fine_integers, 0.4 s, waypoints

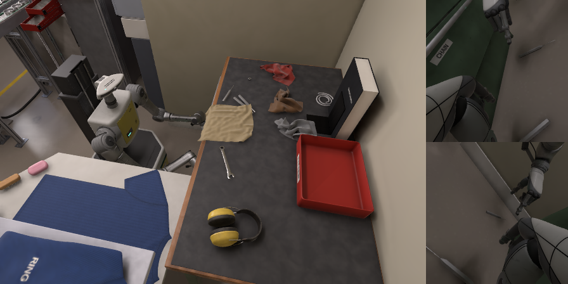R 599 72 135, 25 2 -97, -9 100 0, 74, tips 9 -10 133, 16 112 134, 7 47 81, -11 44 71. L 568 364 134, 15 14 -98, -66 75 0, 72, tips 9 10 133, 17 -110 135, 7 -47 80, -11 -43 72. Base. Camera 911 -971 1820, -14 61 -78, 98 21 -1
59863,7192,13499,-1306,28813,150,7382,871,-1037,13293,1638,11212,13430,650,4718,8051,-1091,4353,7128,56778,36444,13421,-10403,27567,1136,7244,880,979,13300,1672,-11027,13494,684,-4741,8040,-1092,-4312,7158,0,0,0

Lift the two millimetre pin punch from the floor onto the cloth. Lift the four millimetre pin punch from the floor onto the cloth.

59848,7230,10326,-1306,28817,148,7381,820,-974,13275,1620,11265,13360,653,4663,7978,-1064,4300,7170,56804,36472,10255,-10399,27565,1148,7252,899,927,13288,1660,-11190,13471,686,-4740,8030,-1112,-4339,7227,-5,-4,0
